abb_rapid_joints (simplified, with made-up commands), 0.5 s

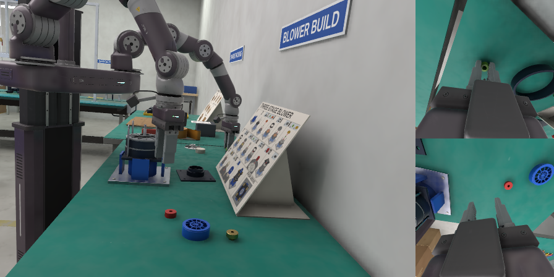R joints -7 49 21 75 0 35 -52, 518 -133 128, -2 0 -100, 86 -51 -1, 45. L joints 54 70 22 53 0 35 2, 349 589 19, 0 0 -100, 83 -55 0, 18. Torso joints 808. Base. Camera 989 -755 326, -48 86 -18, 86 50 9
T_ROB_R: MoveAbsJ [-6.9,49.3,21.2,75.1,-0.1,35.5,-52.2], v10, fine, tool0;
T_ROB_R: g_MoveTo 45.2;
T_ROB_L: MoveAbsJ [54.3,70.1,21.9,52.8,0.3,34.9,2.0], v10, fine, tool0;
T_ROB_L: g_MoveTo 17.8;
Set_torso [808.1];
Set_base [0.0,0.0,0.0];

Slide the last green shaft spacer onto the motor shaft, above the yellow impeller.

T_ROB_R: MoveAbsJ [-1.2,67.3,13.6,55.9,-0.6,43.1,-80.2], v200, fine, tool0;
T_ROB_L: MoveAbsJ [54.4,70.2,21.8,52.7,0.4,35.0,1.8], v10, fine, tool0;
T_ROB_L: g_MoveTo 0.3;
